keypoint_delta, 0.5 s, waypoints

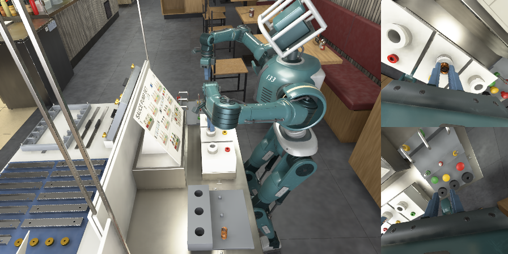R 61 650 1311, 0 100 0, 35 0 94, 27. L 56 740 951, 0 100 0, -35 0 94, 19. Base. Camera 913, -4 61 79, 100 6 0

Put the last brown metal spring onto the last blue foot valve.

L500499500494500516506500484
